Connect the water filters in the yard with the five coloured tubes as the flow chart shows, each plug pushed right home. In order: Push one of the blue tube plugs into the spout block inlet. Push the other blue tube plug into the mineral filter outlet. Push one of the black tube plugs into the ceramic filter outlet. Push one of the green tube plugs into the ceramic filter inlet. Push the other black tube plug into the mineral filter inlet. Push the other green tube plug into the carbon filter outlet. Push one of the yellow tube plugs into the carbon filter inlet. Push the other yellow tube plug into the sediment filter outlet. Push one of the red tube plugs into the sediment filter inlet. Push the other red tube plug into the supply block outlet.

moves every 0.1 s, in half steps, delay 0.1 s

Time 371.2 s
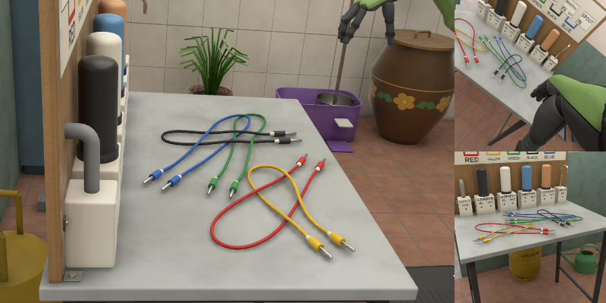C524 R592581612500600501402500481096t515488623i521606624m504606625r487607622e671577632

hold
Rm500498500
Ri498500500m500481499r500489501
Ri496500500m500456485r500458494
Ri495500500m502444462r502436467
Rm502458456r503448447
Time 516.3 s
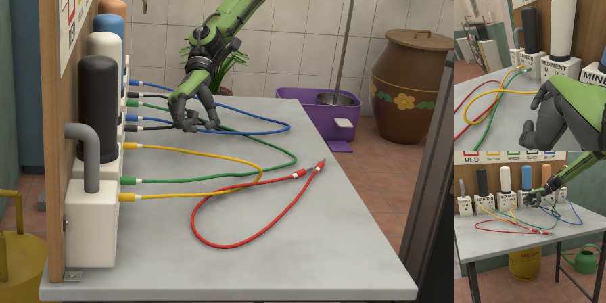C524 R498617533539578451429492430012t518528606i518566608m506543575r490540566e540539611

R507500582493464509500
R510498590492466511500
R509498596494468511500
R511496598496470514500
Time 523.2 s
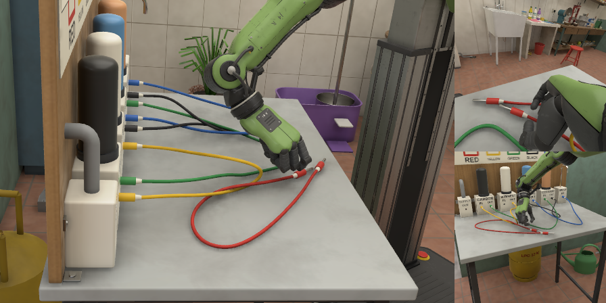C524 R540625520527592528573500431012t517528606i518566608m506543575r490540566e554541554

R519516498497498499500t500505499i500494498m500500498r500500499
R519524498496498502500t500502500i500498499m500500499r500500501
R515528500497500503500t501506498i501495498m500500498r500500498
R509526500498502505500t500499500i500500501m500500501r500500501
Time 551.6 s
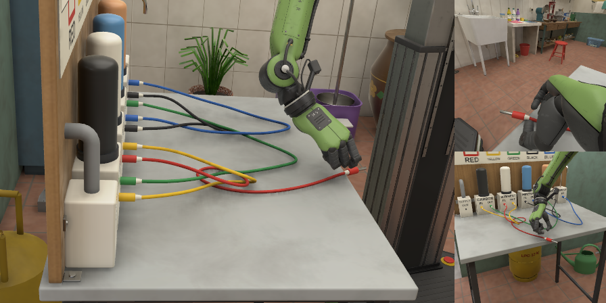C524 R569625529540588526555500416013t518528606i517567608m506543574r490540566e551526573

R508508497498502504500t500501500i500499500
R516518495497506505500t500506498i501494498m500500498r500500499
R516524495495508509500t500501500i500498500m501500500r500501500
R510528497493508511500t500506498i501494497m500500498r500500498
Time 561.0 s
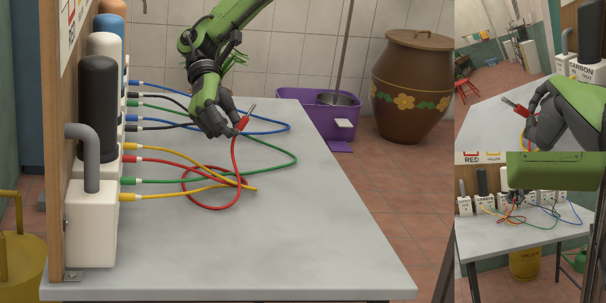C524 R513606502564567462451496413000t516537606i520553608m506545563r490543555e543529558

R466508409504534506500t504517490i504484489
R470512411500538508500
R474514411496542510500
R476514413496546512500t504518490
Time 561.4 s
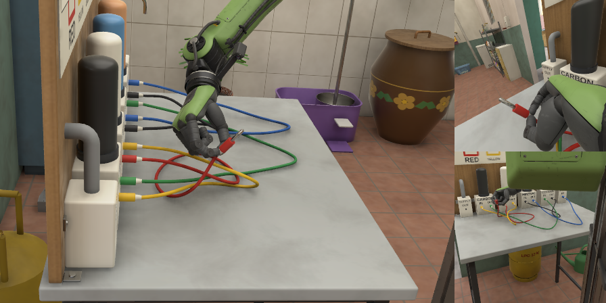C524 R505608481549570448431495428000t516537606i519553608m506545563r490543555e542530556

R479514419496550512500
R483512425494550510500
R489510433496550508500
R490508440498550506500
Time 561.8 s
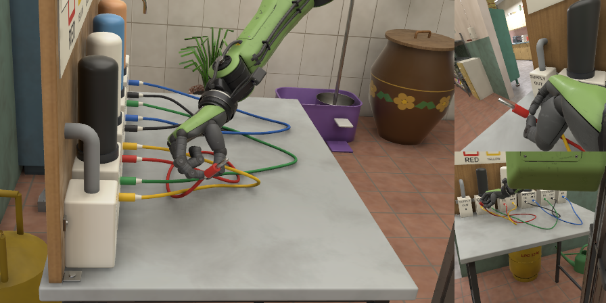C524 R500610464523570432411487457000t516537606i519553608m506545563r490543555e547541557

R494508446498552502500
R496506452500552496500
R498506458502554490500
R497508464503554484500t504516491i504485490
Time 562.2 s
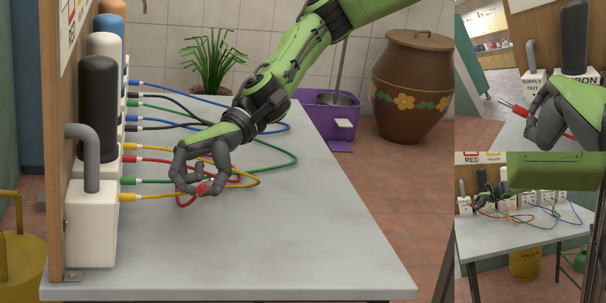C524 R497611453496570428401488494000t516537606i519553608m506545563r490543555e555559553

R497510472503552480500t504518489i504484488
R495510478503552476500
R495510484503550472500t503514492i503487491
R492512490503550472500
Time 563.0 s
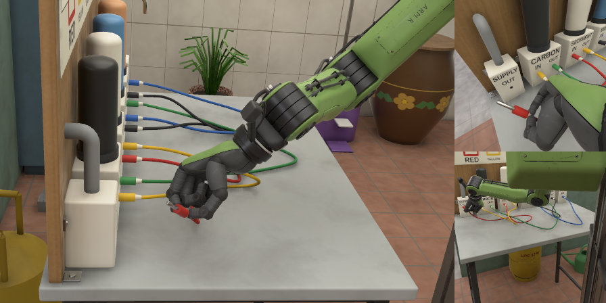C524 R494617447474579444427522565000t516537606i519553608m506545563r490543555e563580522

R496508502505550472500
R498506502505550472500
R502504504507550474500t504516491i503485490
R502504502509550474500t504517490i504484489
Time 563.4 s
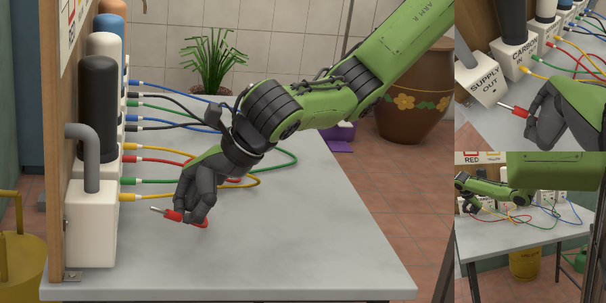C524 R494619447473586457462531587000t516537606i519553608m506545563r490543555e561579506

R500506500509548474500t504518489i504484488
R496508496509544476500
R482516495507530482500t504516491i503485490
R472520495502514488500t504515492i503486491
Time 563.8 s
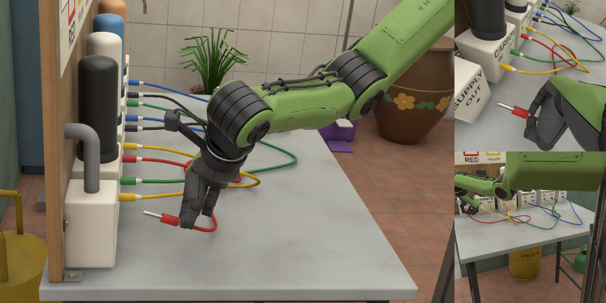C524 R493621447477593472500529596000t516537606i519553608m506545563r490543555e557572490

R480514497t503512493i502489492
R492504500t504514492i503487491
R500500502500500500500t503513493i502488492
Rt503509496i501491495
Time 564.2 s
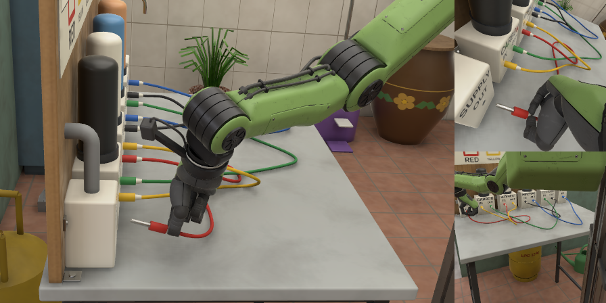C524 R490623447480594473504529596000t516537607i519553608m506545563r490543555e554566483

hold
R498502498t503509495
R496506498498500502500
R492510496498502502500
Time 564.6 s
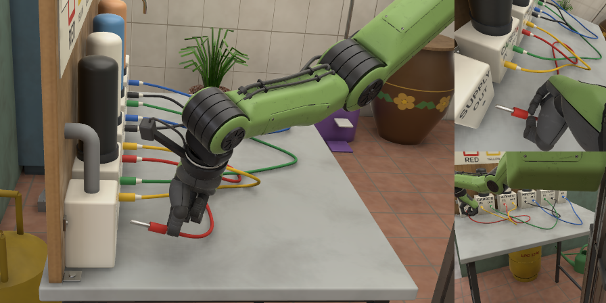C524 R490624447480594472504529596000t516537607i520553609m506545563r490543555e554566483

R492512496496502502500
R490510494
R494508496
hold
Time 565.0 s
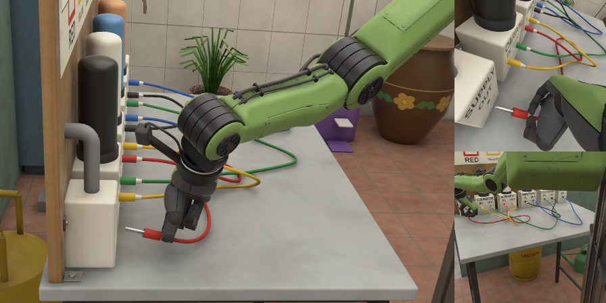C524 R488626446479593470505531595000t516537607i520553609m506545563r490543555e554565482

hold
hold
R496502500498508502500
R490504502498514502500
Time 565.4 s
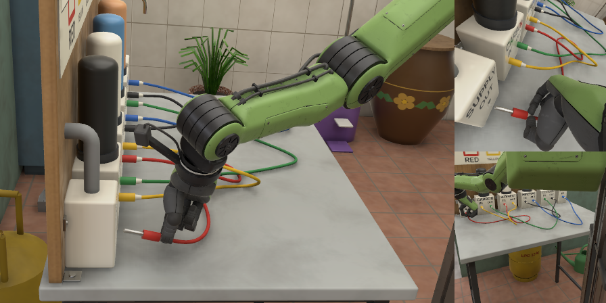C524 R488626446478593470505531595000t516537607i520553609m506545563r490543555e554565482

R486502499498512502500
R486500499498506500500
R486500497498502500500
R486500497498500500500
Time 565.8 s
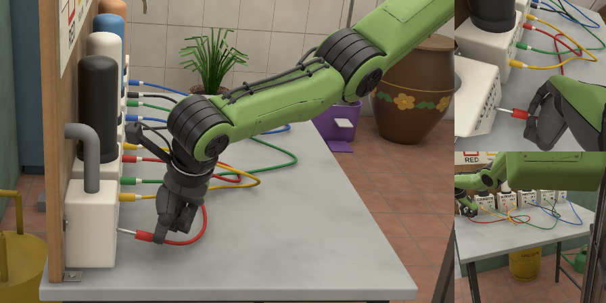C524 R485627446476592470512533594000t516537607i520553609m506545563r490543555e552561479

R488496498498500502500t503511494i501489493
Rt504513493i502488492
Rt505514492i502486490
Rt505516491i503485489
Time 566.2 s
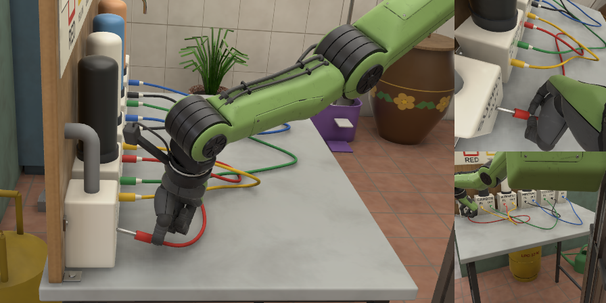C524 R484627445476592469512534593000t514537607i519553609m506545563r490543555e551560478

Rt506517490i504483488
R494496500t506518489i504483487
R500496502502498502500
R510494504
R514494505504498500500
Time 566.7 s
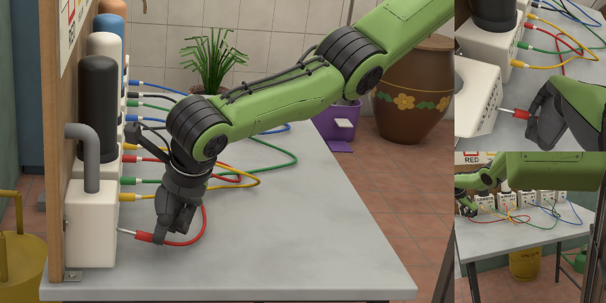C524 R485627446475592469511534593000t514538607i519553609m506545563r490543555e552561479

R516496505504496500500t505516490i503485489
R512496500t504512494i502489493m500500499
Rt504509496i502491495
Rt504509495
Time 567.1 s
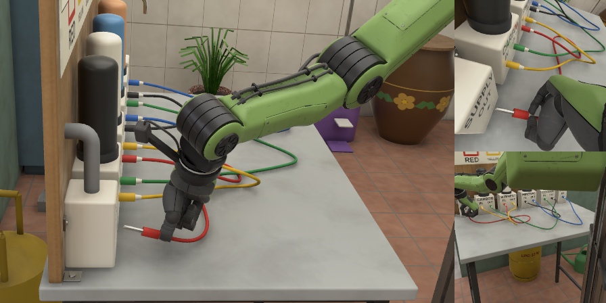C524 R487626446475592471509532594000t514538607i519553609m506545563r490543555e554565482

hold
R500500500m500500501
hold
R498500500
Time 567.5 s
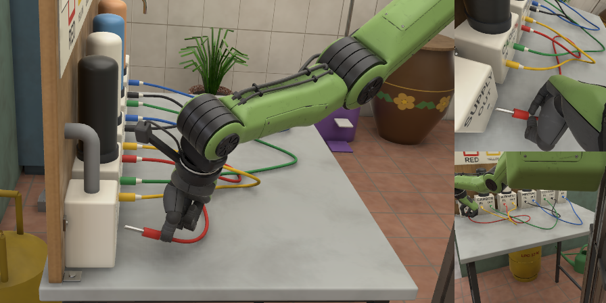C524 R487626446475592471509532594000t514537607i519553609m506545562r490543555e554565482

R492504498498504500500
R488506498
R486504497498502500500
R484500497496500500500
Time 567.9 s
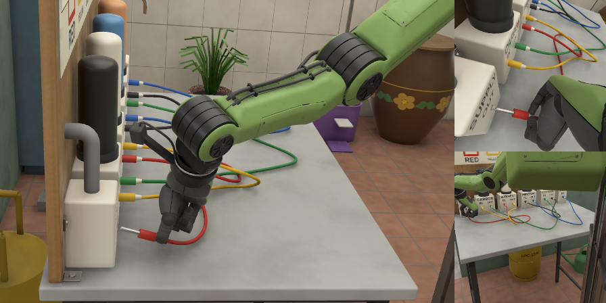C524 R485627446475592470510533594000t514537607i519553609m506545563r490543555e553563481

R486498497
R490500500
R494500500
hold
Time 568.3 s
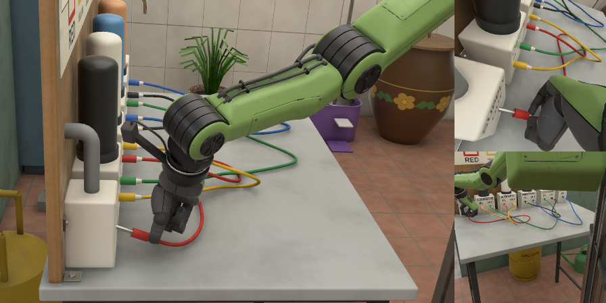C524 R483627446475592469510535593000t514537607i519553609m506545563r490543555e551560479

Rt504511494i502489493
Rt505513493i503488492
R498486498500502500500t505515491i503485490
R500460498502504498500t505517490i503484488
R500452498t506518488i504483487
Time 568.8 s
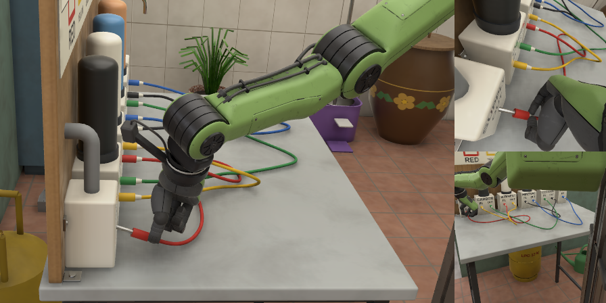C524 R483626446475592469511535593000t514537607i519553609m506545563r490543555e551560479

R498470500502500500500
R496490500500498504500t505517489i503485489
R488496500496496510500t506519488i504483488
R482496497493494516500
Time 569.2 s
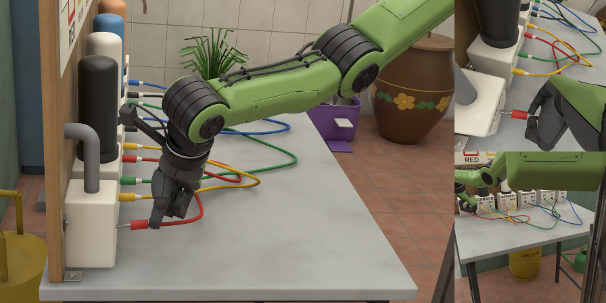C524 R483620445475592470511533594000t514537607i519553608m506545563r490543555e551560480

R476496497491492518500
R470496497491492518500
R464494497489492520500
R464492497491494516500
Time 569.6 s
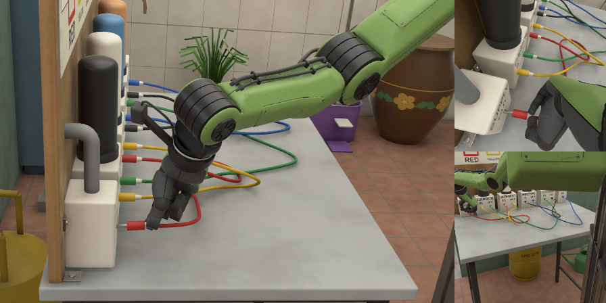C524 R481621445468588465503538593000t514538607i519554609m506545563r490543555e552565484

R462490496494496510500
R466490497
R474488497496500504500
R480490497
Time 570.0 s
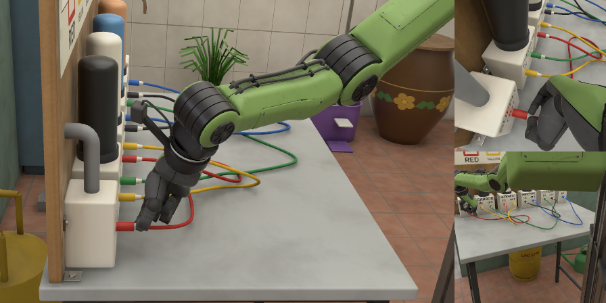C524 R477621445464585461498541591000t514537607i519554609m506545563r490543555e552565486

R488494498
R496496500500498502500
R500496500
R502496500
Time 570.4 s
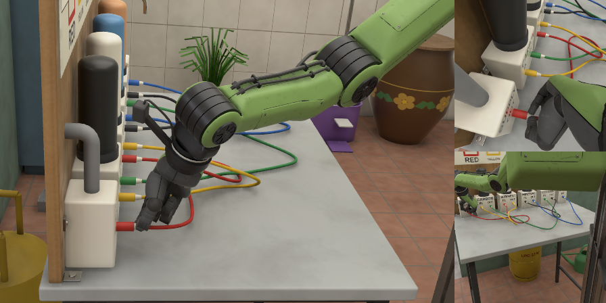C524 R477621445463584461498541591000t514537607i519554609m506545563r490543555e553566486

hold
R502496500
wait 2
R502498500t506517489i504483488r500500501
R500500500t505508495i502494494m500499504r500499504
Rt503496498i499507498m500497506r500500507
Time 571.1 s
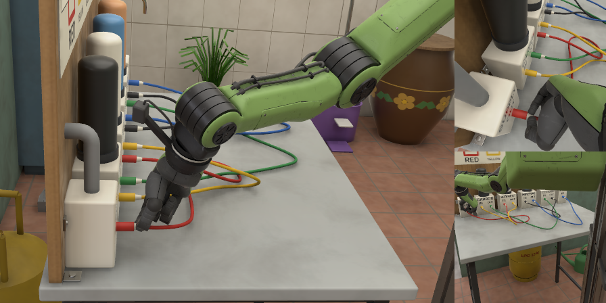C524 R478621445463584461498541591000t514537607i519554609m506545563r490543556e553566487

Rt503491499i499513499m500499510r500498509
Rt502490499i498513499m500499507r500498507
R502496504t501492501i499508500m500500503
R512472508504502502500t500497501i499502500m500501502
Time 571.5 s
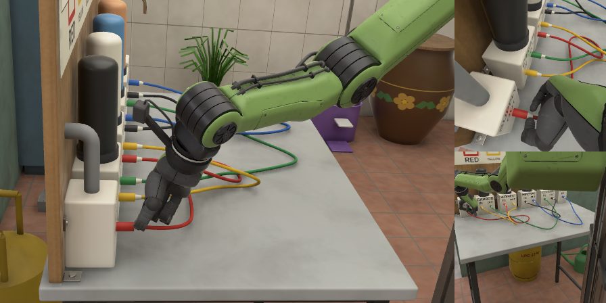C524 R477621444463584461497541591008t517530606i518565608m506543572r490541565e553566487

R523446513504502506500i500499500
R538444512502500510500
R548456508500496512500m500500501
R560468504496494512500
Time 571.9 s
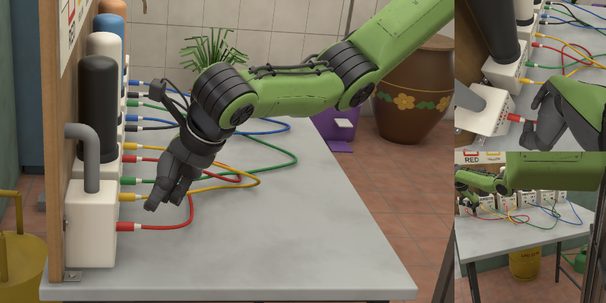C524 R482612447459583463496540592013t517527607i517567608m506544574r490540566e554570493

R568472501491494514500
R576468501489492514500
R576462503487492514500
R570464505488492512500
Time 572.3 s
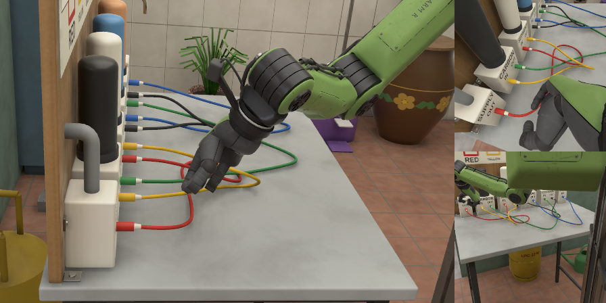C524 R496605447452576456487544589013t517527607i517566608m506543574r490540566e560578504

R560470504490494508500
R534484501494496504500
R512496498
hold
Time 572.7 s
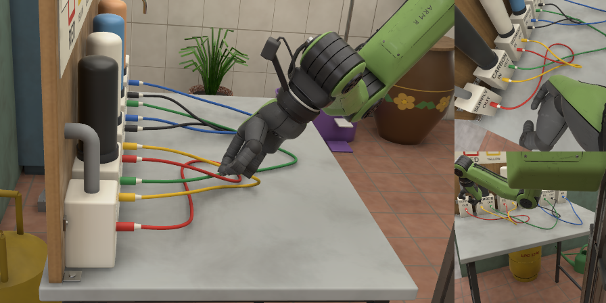C524 R508598448450569448480549585013t517527607i517566608m506543574r490540566e564582511

hold
hold
hold
hold
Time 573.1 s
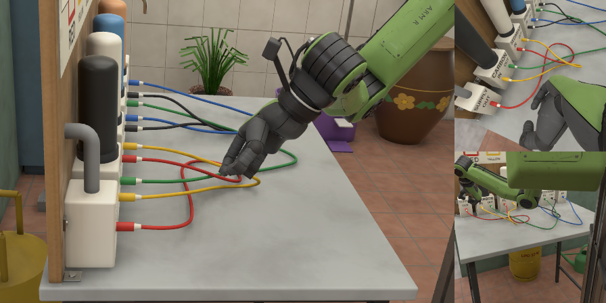C524 R508598448450569448480549585013t517527607i517566608m506543574r490540566e564582511

R500500498
hold
hold
hold
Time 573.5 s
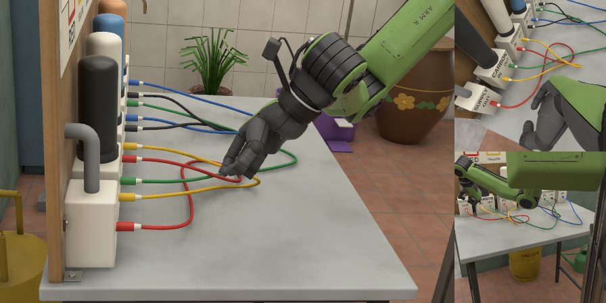C524 R508598448450569448480549585013t517527607i517566608m506543574r490540566e564582511

hold
hold
hold
hold
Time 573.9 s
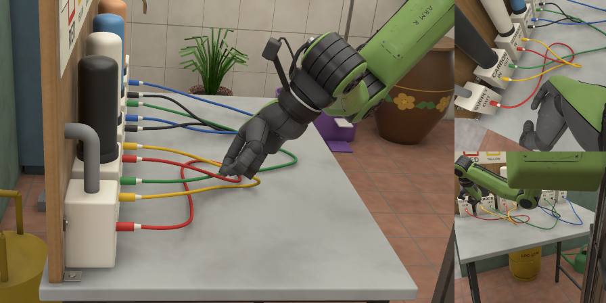C524 R508598448450569448480549585013t517527607i517566608m506543574r490540566e564582511

done
